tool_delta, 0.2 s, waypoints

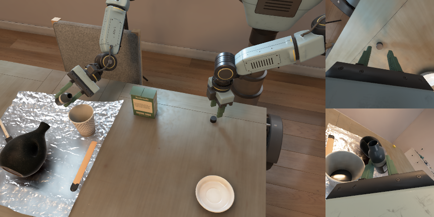R -358 673 620, -66 21 -72, -58 -76 31, 32. L 195 754 643, 1 100 1, 29 0 -96, 46. Camera 824, -1 76 65, 100 1 0

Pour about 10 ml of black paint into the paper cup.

R498496500495500484493 L500501501500499501500
